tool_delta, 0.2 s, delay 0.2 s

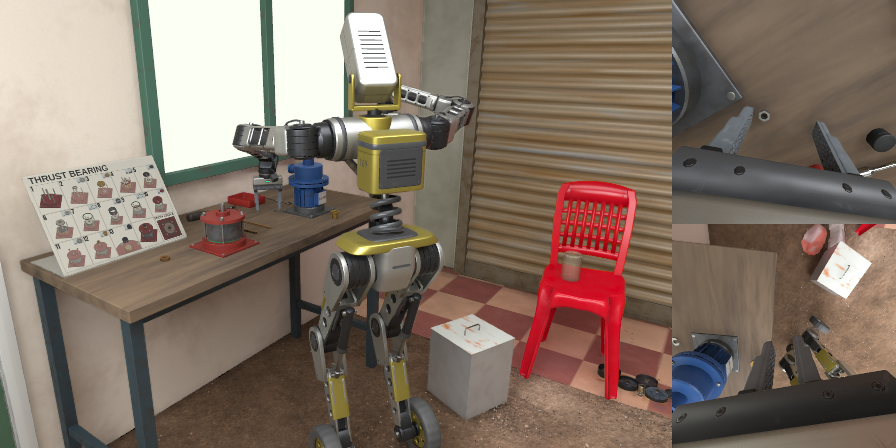R 186 329 2033, 0 100 0, 95 0 -30, 24. L -264 569 1997, 0 100 0, -98 0 -21, 74. Base. Camera 591, 0 31 95, 100 0 0

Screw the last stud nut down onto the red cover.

R500500500 L500500509500500500500 B500500500
